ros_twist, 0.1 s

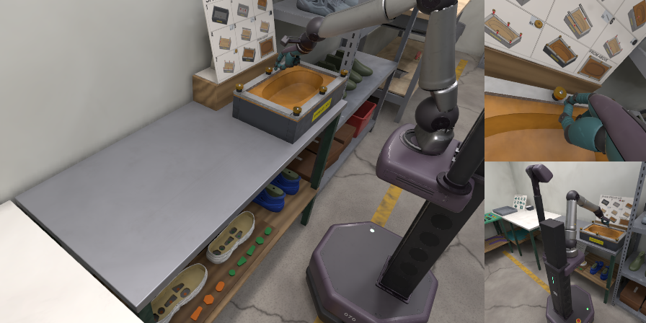R 595 -23 960, 0 0 -100, 87 -50 0, 0, tips 33 78 95, 29 109 122, 5 40 64, -10 38 58, -22 38 54. Base. Camera 58 1066 1509, 42 -64 -64, -81 -59 7

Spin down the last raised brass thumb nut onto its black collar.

twist: {linear: {x: 0.002, y: -0.177, z: 0.023}, angular: {x: 0.00, y: 0.00, z: 0.00}}
gripper: {position: 0.000}
thumb: {thumb_x: 0.000, thumb_y: 0.000, thumb_z: 0.000}
index: {index_x: 0.000, index_y: 0.000, index_z: 0.000}
middle: {middle_x: 0.000, middle_y: 0.000, middle_z: 0.000}
ring: {ring_x: 0.000, ring_y: 0.000, ring_z: 0.000}
little: {little_x: 0.000, little_y: 0.000, little_z: 0.000}
cmd_vel: {linear: {x: 0.000, y: 0.000}, angular: {z: 0.00}}
